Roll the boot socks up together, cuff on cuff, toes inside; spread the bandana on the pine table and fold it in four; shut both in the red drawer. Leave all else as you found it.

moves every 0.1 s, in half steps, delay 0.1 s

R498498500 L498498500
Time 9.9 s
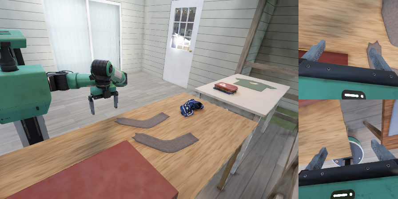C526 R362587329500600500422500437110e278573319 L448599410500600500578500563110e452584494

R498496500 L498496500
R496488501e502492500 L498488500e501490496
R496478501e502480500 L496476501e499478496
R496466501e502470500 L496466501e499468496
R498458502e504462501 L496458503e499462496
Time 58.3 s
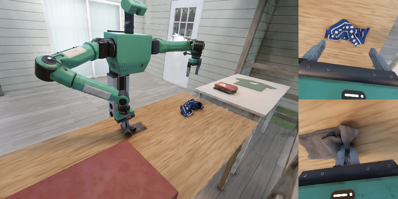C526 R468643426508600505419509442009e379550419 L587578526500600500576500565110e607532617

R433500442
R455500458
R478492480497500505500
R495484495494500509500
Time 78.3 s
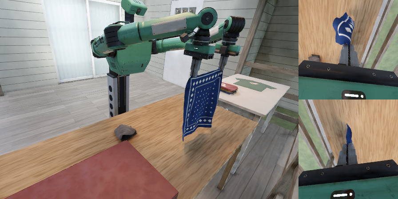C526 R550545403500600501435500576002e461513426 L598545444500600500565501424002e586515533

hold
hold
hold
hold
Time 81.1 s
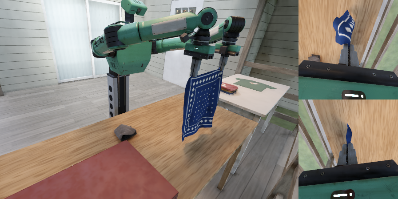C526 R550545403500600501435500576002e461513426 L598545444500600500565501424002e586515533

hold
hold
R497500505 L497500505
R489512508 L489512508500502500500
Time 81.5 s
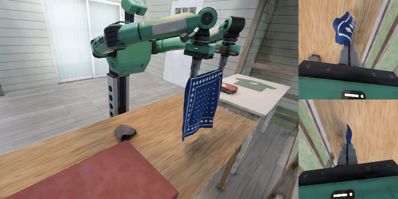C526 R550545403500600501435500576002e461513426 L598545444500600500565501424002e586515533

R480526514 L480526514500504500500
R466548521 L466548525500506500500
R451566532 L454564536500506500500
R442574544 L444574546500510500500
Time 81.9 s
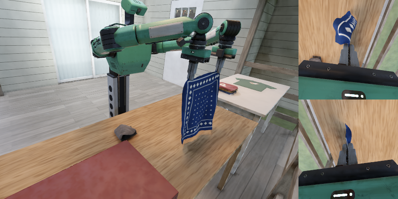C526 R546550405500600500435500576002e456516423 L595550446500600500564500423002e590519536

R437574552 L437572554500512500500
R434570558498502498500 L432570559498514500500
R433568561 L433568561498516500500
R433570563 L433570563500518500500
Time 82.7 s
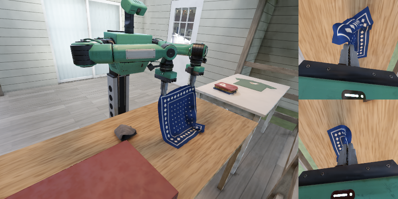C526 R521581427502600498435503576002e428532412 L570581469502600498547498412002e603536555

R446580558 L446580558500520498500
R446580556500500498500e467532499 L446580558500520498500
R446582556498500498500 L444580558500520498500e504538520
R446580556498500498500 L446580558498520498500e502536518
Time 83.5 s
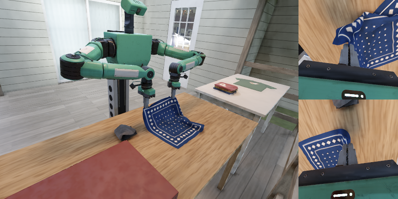C526 R500615450505600495435507576002e415547412 L548615491505600495520494402002e605553565

R460572545 L461572547500516498500
R464570544498500498500 L462570544500516498500e493538506
R464570544 L464570544498516498500e491538506
R464568542 L466566542500514498500e491538504
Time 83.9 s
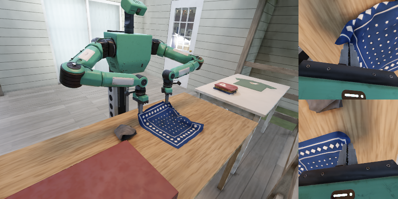C526 R491632460506600493435509576002e412559413 L539632501506600494507493400002e603564567

R467564539500500498500 L467562539500514498500e491538504
R475546529 L473546530500512498500e492528502
R482532520498500498528 L482532522500508498528e494520501
R490514510 L492514512
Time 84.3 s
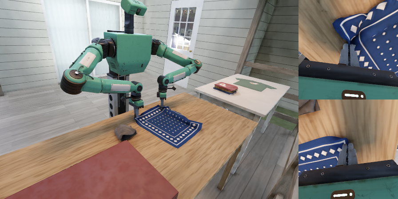C526 R485644467507600493435510576002e411565415 L534643508506600493499493400002e601569567

hold
hold
R500494500 L498494500
R498476502502500502500 L496476503500500502500
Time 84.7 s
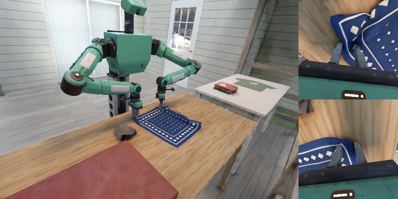C526 R484646468507599492436511576030e411566415 L533645509507600493497493400030e601571568

R496456503505500503500 L496456503503502504500
R500434498507500505500 L504434499505514505500
R506424489507500507500 L513424493507532505500e515440495
R517430474505500505500 L525430481507554503500e515432493
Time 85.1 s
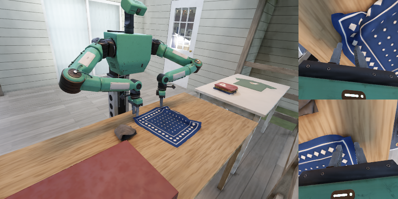C526 R484635467505600496435506576030e410560414 L533635509504600495490495401030e603563567

R523444463503500504500 L535444472507572503500e511438496
R526450456503500504500 L540450467504580501500e510444500
R528450456503500504500 L542450467504584501500e508446498
R530448455503500504500 L542450465504586501500e505450495
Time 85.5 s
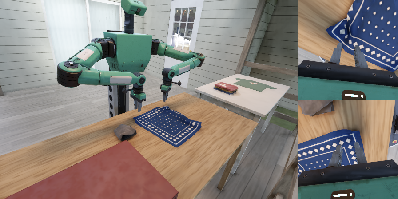C526 R488625460502600498435503576030e410554413 L539624504501600498449499414030e605553567

R532450455502500502500 L546450464502586502500e504454499
R542454455502500502500 L551456461500584502500
R550460455 L557460458500582500500
R558462456 L560462455500584500500
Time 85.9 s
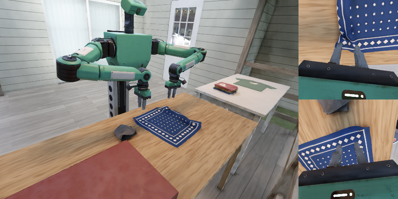C526 R495615450500600500435500576030e411548412 L549614496500600500409500459030e606543567

R560462455e545476499 L560462453500584500500
R562460453 L562462453500586500500
R562462453 L560462455498584500500
R560462455 L560462455498584500500
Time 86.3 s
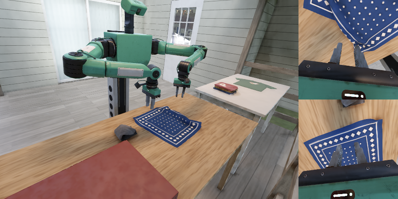C526 R508607440500600501435499576030e420543411 L562607486500600501402499518030e606539566

R558462456 L558462456498584500500
R548468464 L547470462500568500500e494482483
R536478474 L535478472500550500500
R518488486 L518488486500526498500
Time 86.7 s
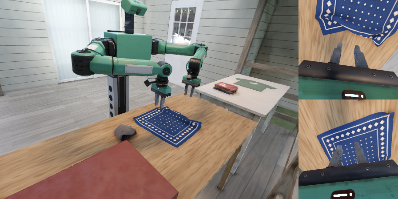C526 R520600431500600501435499576030e429540412 L574600477499600501426499568030e605535563

hold
L498498502
L498498502500500500500
L498498502
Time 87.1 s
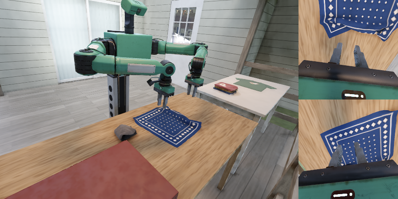C526 R523599429500600500435500576030e431540412 L576598475500600501435499576030e605534562

hold
hold
hold
R507508494500498500504 L510512498500492500504
R519522484500498500510 L523528493500480500510
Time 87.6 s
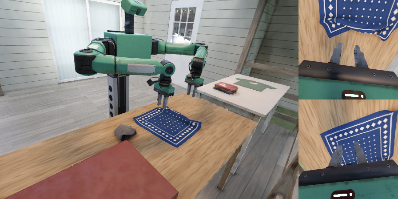C526 R523599429500600500435500576033e431540412 L577599475500600501433499575034e605535562

R538544468500498500500 L544558487500470502500
R552562457502498500500 L561582479500464502500
R559576449502496502500 L573602477500462500500
R561580449 L573612477500464500500
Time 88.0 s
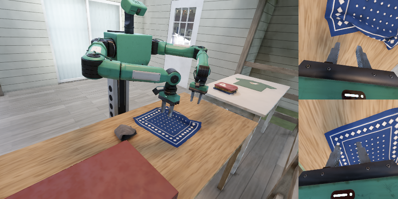C526 R533611420499600502433498574040e440546415 L588615471498600501418498557040e604543560

R559586449 L563616481500466500500
R554590452498498498500 L550610486500468500500
R545590460500496500500 L533586491500474498500
R538586468 L517558494500484498500
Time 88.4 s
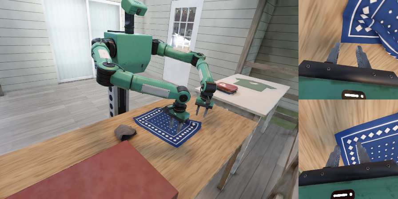C526 R543628411498600502432497573040e451553419 L599636467497600502408496538040e602553556

R524568479 L507526496498492498500
R512548489498498498500 L500508500
R505522495
hold
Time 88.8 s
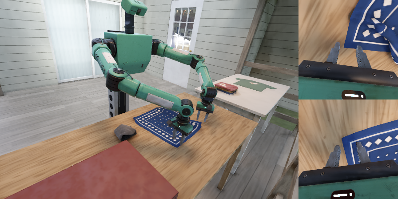C526 R549641407498600502431497572040e461562425 L601641467497600501406497533040e600557555

R498498500
hold
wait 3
L498496498
hold
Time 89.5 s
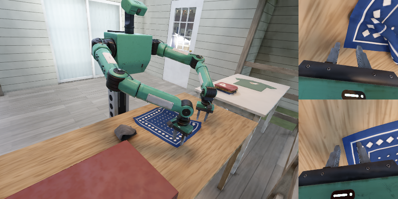C526 R549641407498600502431497572040e461562425 L601641467497600501406497533040e600557555

hold
L498498502
hold
R498500502
R500504502500504500500
R502506500
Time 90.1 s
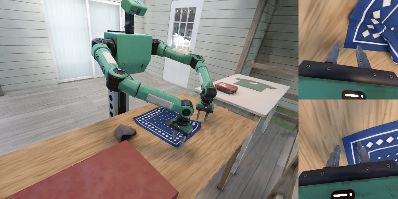C526 R549641407498600502431497572040e461562426 L601641466497600501406497533040e600557555

R504508499500504500500
R502506500500504500500
hold
hold
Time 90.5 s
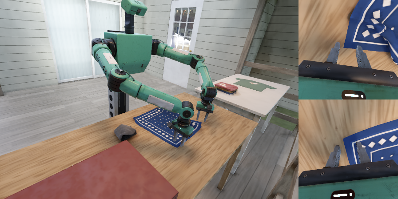C526 R550643407498600502433497575040e462563427 L601641466497600501406497533040e600557555

hold
R498512502 L498516500500502500500
R498536502 L500546500500506500500
R498544502 L500556502
R498526500 L500534502500504500500
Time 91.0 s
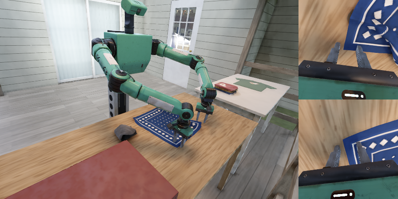C526 R550647407498600502433497575040e463565428 L601645466497600501406497535040e599560554

L498518500500502500500
R498512500 L500514500
R496510501502500502494 L498510500502500502494
hold
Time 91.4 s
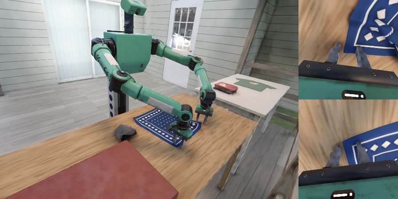C526 R550648407499600502433498575040e464566429 L601647466498600501407497536039e599561553

R495508505500500500491 L495508503500500500492
R493506506500500500500 L493506504
R493506506502500500490 L493504504500502500490
R493506506502500500490 L493504504502502500490
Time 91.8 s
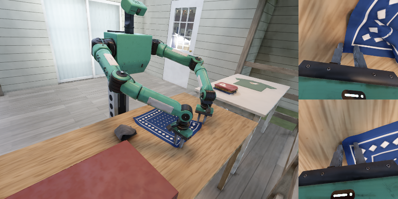C526 R550648407499600502433498575026e463566428 L601647466498600501407497536026e599561553

R495504503500500500492 L496504503500500500491
R495504503500500500492 L495504503500500500492
R495506503 L497504505500500500495
R495506503500500500495 L495504505
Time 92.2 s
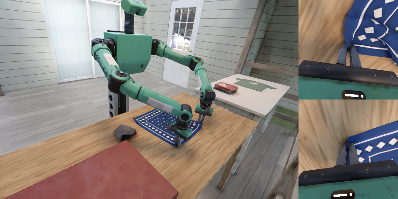C526 R549648408499600502433497574007e462566427 L600647466497600501407497537008e599561553

R495504503
hold
hold
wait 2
R496486503 L498486502
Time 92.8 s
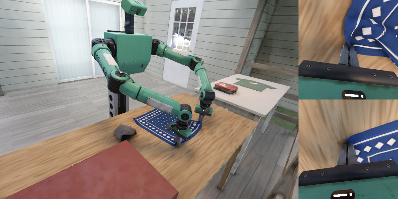C526 R549648408499600502433498574002e462566427 L600647466497600501407497537002e599561554

R496462501 L500462502502504500500
R498420500 L506422499500508500500
R498388498500502500500 L507390496500512500500
R500370498 L511370496498514498500
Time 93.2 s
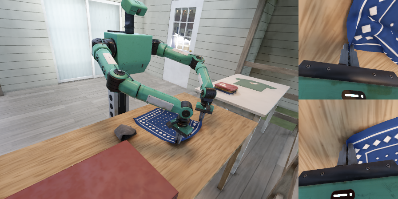C526 R549641408499600502433497574002e460562425 L600640466497600502408497539002e600557555

R502368498 L515366493500518498500
R501368496500500500500 L521368492500518500500
R503366495 L520366490500518500500
R501364496 L523366491500516500500
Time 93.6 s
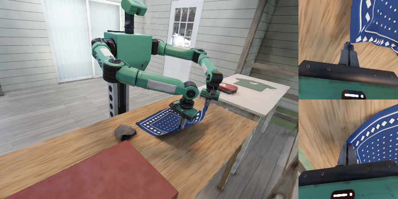C526 R549614407499600502434498575002e457548421 L604613465498600501413498550002e603544557

R501364496500502500500 L524366489500516498500
R501366496 L524368489500516498500e489436476
R501366494498502498500 L524364489500518498500
R501366496 L525366491500520500500
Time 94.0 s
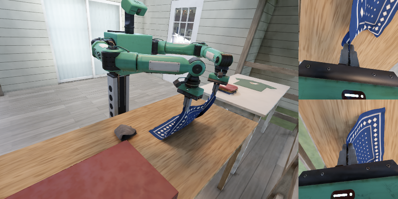C526 R550582405499600502434498575002e458531421 L610582462499600501421499561002e602527555

R501368496 L521370492500520500500
R502370498 L518372490500518498500
R500378498 L515380493500518498500
R498406498 L509406496500514498500
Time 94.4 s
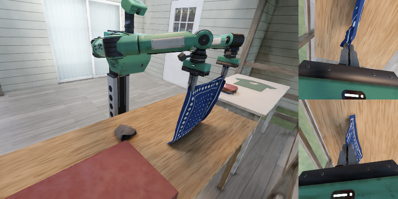C526 R551555404500600501435499576002e461517425 L614556460499600500430499572002e598516550

R498440500 L504438499502508498500
R498472500 L502470502
L500490500500502500500
R498498500
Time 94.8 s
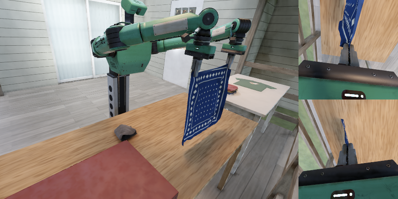C526 R551544404500600501435499576002e463513427 L615544460500600501434500575002e595512548

hold
hold
hold
R494500501 L496498503
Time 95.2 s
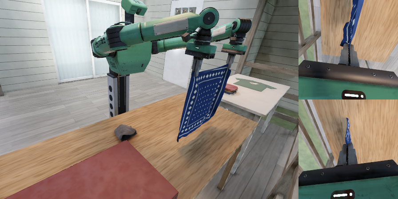C526 R551544404500600501435499576002e463513427 L616545460500600500435499576002e595512548

L497498505
hold
hold
R496498503
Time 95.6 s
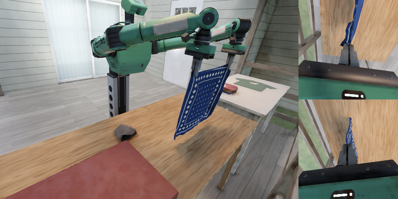C526 R551544404500600501435499576002e463513427 L615545460500600500435500576002e596512548

R496498503
hold
hold
hold
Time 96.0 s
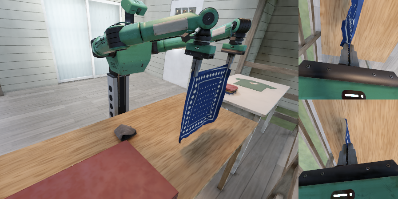C526 R551544404500600501435499576002e463513427 L615544460500600500435500576002e596512548

hold
hold
hold
hold
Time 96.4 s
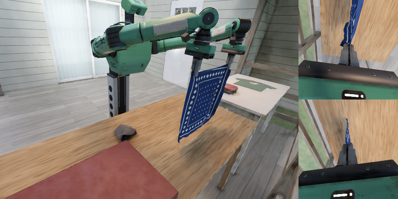C526 R551544404500600501435499576002e463513427 L615544460500600500435500576002e596512548

hold
hold
hold
hold
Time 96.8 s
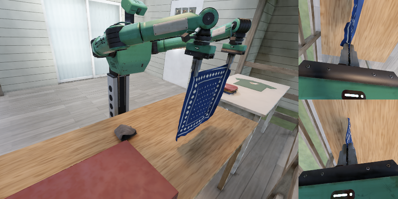C526 R551544404500600501435499576002e463513427 L615544460500600500435500576002e596512548

hold
hold
hold
hold
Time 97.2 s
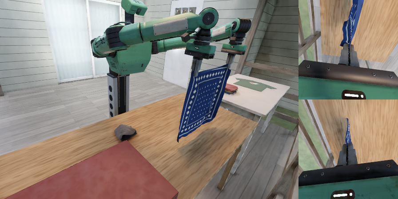C526 R551544404500600501435499576002e463513427 L615544460500600500435500576002e596512548

hold
hold
hold
hold
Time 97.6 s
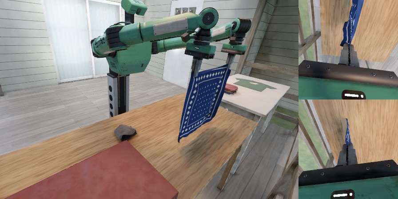C526 R551544404500600501435499576002e463513427 L615544460500600500435500576002e596512548

hold
hold
hold
hold
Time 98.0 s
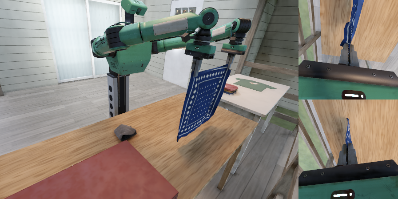C526 R551544404500600501435499576002e463513427 L615544460500600500435500576002e596512548

hold
hold
R490510510 L489510508
R479526518 L479524518
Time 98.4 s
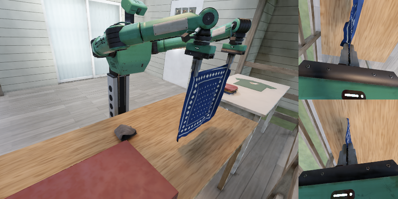C526 R551544404500600501435499576002e463513427 L615544460500600500435500576002e596512548

R464548532 L466546533
R451562543 L454560544
R444572554498500498500 L444572556498500498500
R441572561497500496500 L439570561
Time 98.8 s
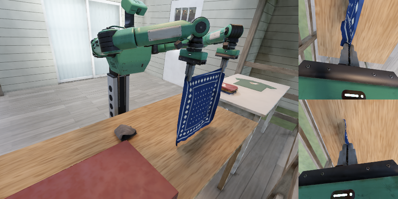C526 R543555411500600500435500576002e450521419 L608555467501600500435500576002e602518561

R438572568497500496500 L438570568498500498500e525528571
R439570570497502496500 L441568569495500497500e521530565
R441572569495502497500 L441570569495500497500e519534563
R444572566495500497500 L442572567495500497500e514532558
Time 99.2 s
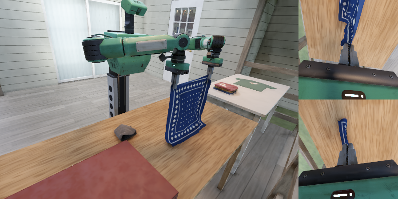C526 R531570425503600496435505576002e436528414 L596570480504600497435505575002e607525575

R445576562495500497500e455534489 L444578564495500497500
R445580560497500496500e462536491 L445580562495500497500
R447578560495500495500e468534494 L447580560495500497500
R447584560495500495500e473538495 L447582560493500495500
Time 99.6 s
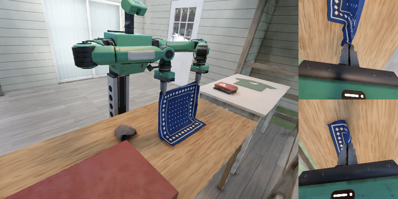C526 R522584436506600493435509576002e429533412 L587584492506600494435509575002e609529584

R449582559495500495500 L449582559493500495500
R449580559495500495500 L449578559495500495500
R449582559495500495500 L447580560495502497500
R448582557495500495500 L447580560495502497500
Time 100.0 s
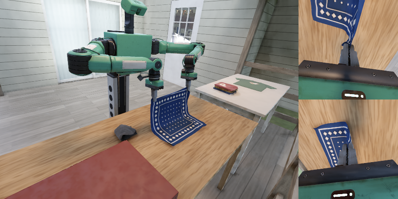C526 R510604450510599489436515575002e422544412 L575604505511599489435515575002e610539595

R450578555493500495500 L450578557495500495500
R453576552493500495500 L455576552495500495500
R457576550495500497500 L457576548495500495500
R460572545495500497500 L460572545495500497500
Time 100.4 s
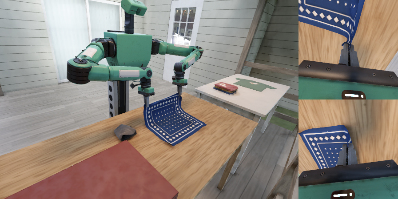C526 R500621461513598484437521574002e421554413 L565620516514598485436520574002e609548599

R462570542495500497500 L462570544495500497500e494540511
R462570542495498495500 L462570544495500497500e494540509
R464568542 L464568542495500497500e493540507
R465564540495500497500 L465562540495500497500
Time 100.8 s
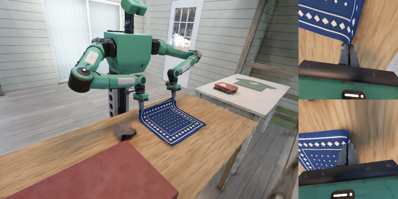C526 R494634468516597482437524574002e421563414 L559634524516597482436524573002e608554601

R473548528 L473546530497500496500
R481532518497500496528e499520506 L482532520497500496528
R490516510 L490516510
hold
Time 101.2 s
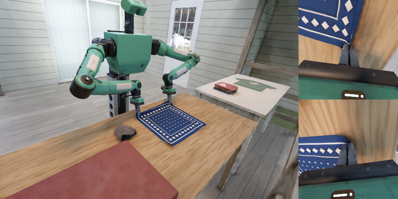C526 R489645475518596479437527573010e420571417 L553644530518596480437527573005e607562602

hold
R498498502502500502500 L498498502502500502500
R492496510512500510500 L490496510512500510500
R482494520522500520500 L482494520522500520500
